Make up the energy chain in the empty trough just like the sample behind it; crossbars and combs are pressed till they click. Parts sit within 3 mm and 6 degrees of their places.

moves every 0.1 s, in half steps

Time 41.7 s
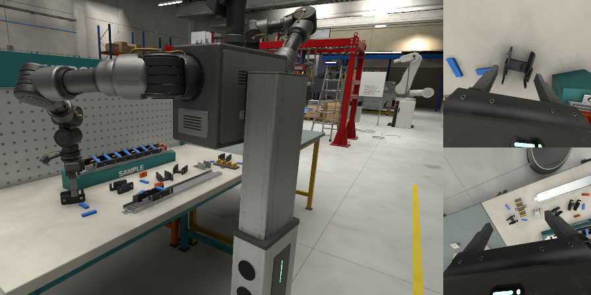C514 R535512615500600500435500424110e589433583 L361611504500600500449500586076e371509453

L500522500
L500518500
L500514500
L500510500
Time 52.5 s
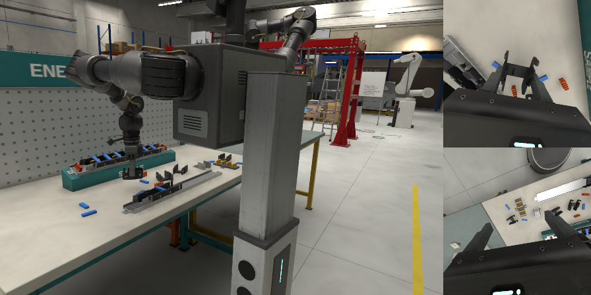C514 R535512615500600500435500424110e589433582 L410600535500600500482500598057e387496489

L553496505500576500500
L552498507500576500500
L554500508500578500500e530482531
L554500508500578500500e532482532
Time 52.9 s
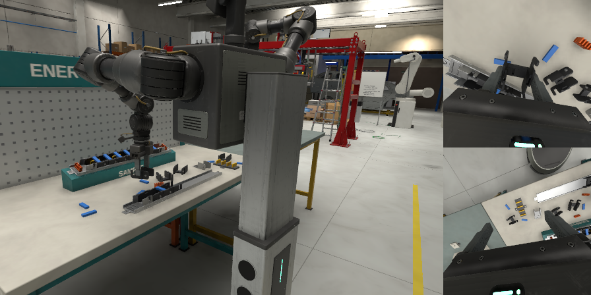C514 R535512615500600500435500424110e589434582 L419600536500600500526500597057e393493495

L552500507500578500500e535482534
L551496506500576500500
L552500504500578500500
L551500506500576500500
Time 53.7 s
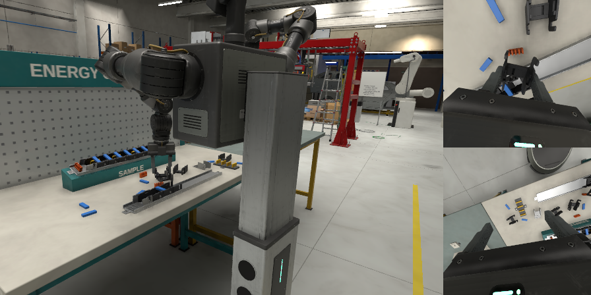C514 R535512615500600500435500424110e590433583 L440600539500600500598500521057e405491506

L558502506500576500500e529524521
L558502508500576500500e529522521
L560504510500576500500e528534520
L556504509500570500500e528530520
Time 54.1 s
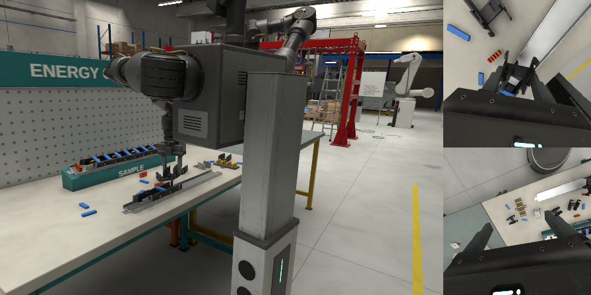C514 R535512615500600500435500424110e589433582 L451601541500600500596500471057e411495510

L552512504500560500500e526538519
L537516505500546500500e523530512
L524518503500532500500e513530506
L512512500500518500500e507524504
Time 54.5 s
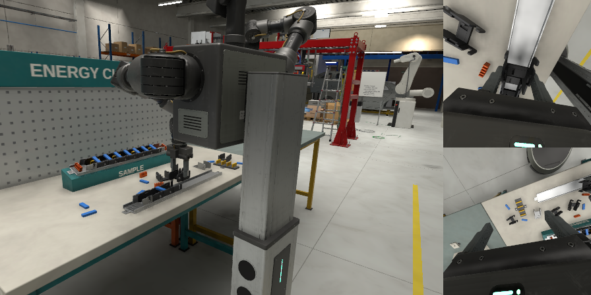C514 R535512615500600500435500424110e589433583 L458604542500600500583500445057e415502513

L504504500501508498500e498510499
Le500502500
L498498499500500500500
hold
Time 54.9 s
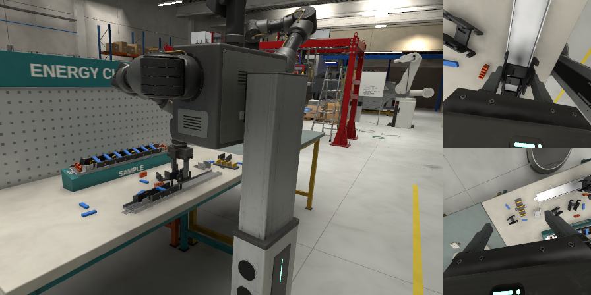C514 R535512615500600500435500424110e589433583 L458604542500600500582500443057e415503513

L500504500
L498508499
L498516499
L498520499e494526494
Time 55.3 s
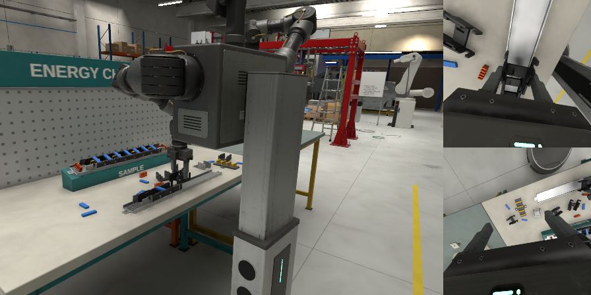C514 R535512615500600500435500424110e589433583 L458606542500600500583500443057e415504513

L498526499e498534496
L498528499e495542492
L498530499
L501526498
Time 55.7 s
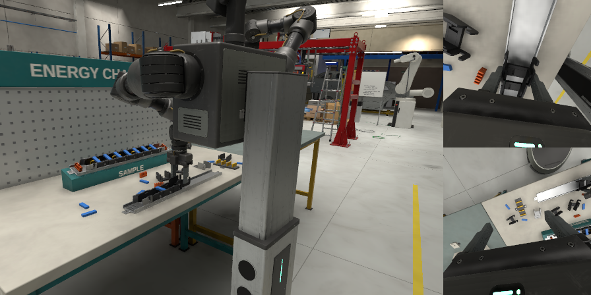C514 R535512615500600500435500424110e590433583 L458611542500600500583500444057e415511512

L501522498
L500516500
L500512500
L500508500
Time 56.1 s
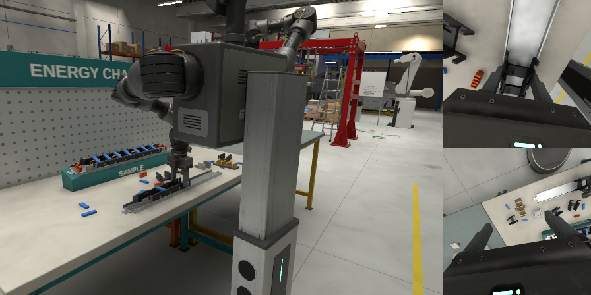C514 R535512615500600500435500424110e590433583 L458614542500600500583500444057e415514512

hold
hold
L500502500500500500510
hold
hold
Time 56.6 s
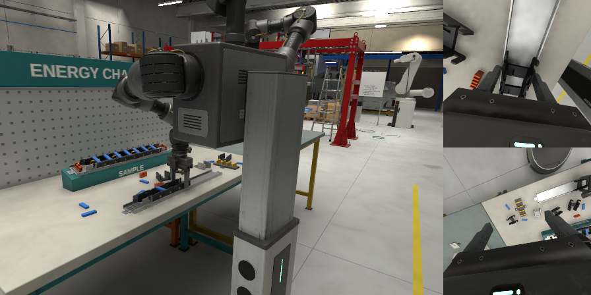C514 R535512615500600500435500424110e590433583 L458615542500600500583500444067e416514512

hold
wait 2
L500476500
L495454497500498500500
L468446483500486500500
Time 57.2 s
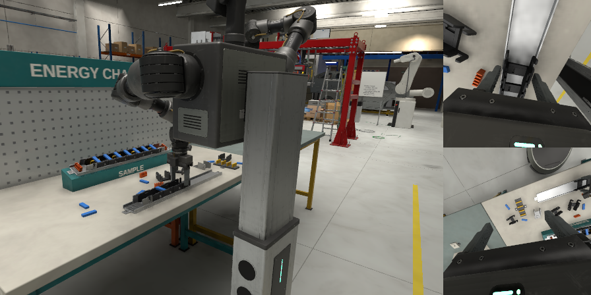C514 R535512615500600500435500424110e590433583 L458611542500600500583500444067e415511512

L441456463500472500466
L413472447500460500500
L401486440501456498500
L395498438498450499500
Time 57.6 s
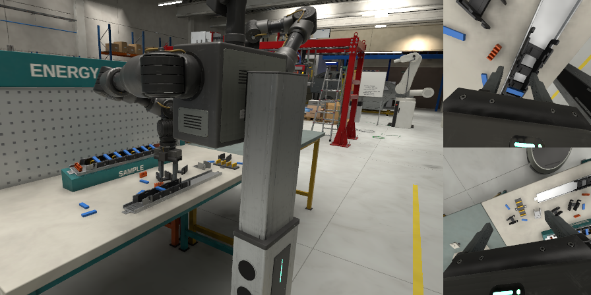C514 R535512615500600500435500424110e590433583 L444605533500600501593500464048e400507502

L395500438498448499500
L397500438498444499500
L397500438500444500500
L397500438500442500500e434494406
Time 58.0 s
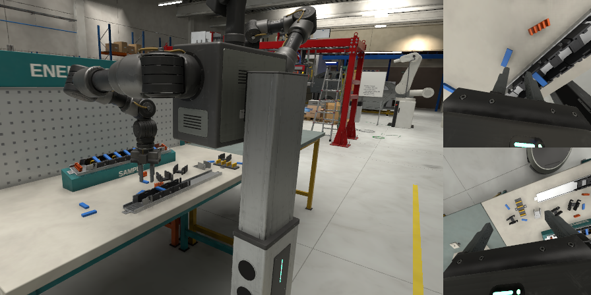C514 R535512615500600500435500424110e590433583 L424604522501600500600499499033e385507485

L396500437499442502500e441492406
L396500437500442500500e448492403
L396500439500444500500
L395500438500444500500
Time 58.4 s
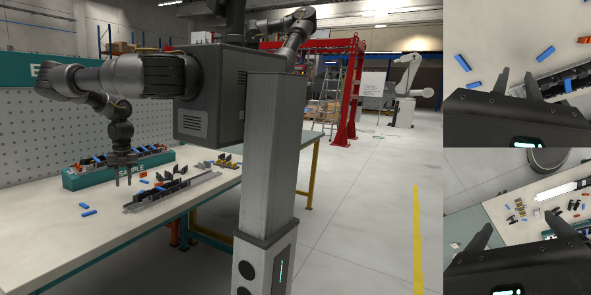C514 R535512615500600500435500424110e589433583 L407605511500600500595500532033e374506465

L396500439499446502500
L397506438499448502500
L402512441500452500500
L418526451500460500500
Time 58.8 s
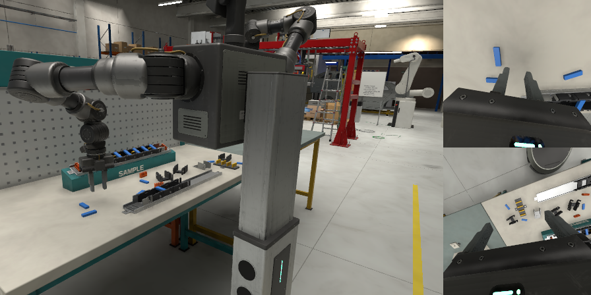C514 R535512615500600500435500424110e590433583 L385606497500600500575500566033e369506447

L436538462500466500500
L460544477500476500500
L480540487500482500500e502520494
L492526497
